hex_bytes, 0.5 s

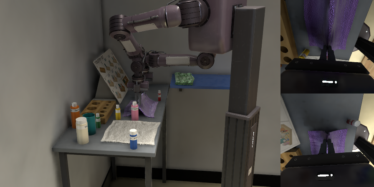R 7 614 1838, -2 100 1, 99 2 -14, 4. L -25 613 1648, -2 100 0, 99 2 -15, 4. Base. Camera 688, -1 32 95, 100 2 0

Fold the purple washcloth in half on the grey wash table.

8207AD61884E7FD802FFF8147A1616847812802FFF800800800
